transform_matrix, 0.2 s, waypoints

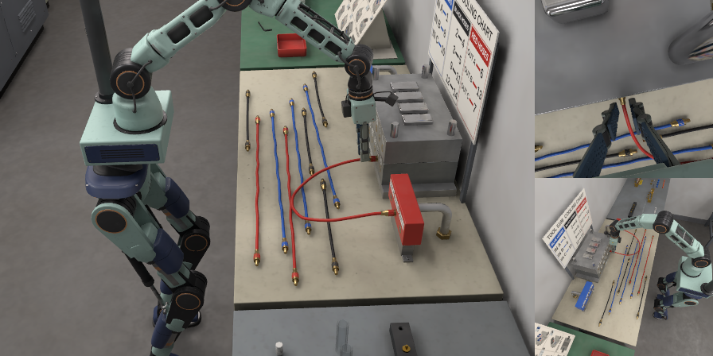R 653 -72 83, 10 -1 -99, 5 -100 2, 24. Base. Camera 384 -1483 1095, 0 79 -61, 100 -2 -3
matrix: 0.993 0.052 0.105 0.653 0.054 -0.998 -0.014 -0.072 0.104 0.019 -0.994 0.083; gripper: 0.024
base: 0.000 0.000 0.000

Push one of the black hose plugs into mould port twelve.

matrix: 0.714 0.698 0.064 0.597 0.696 -0.716 0.046 -0.103 0.078 0.012 -0.997 0.122
base: 0.001 0.000 0.001
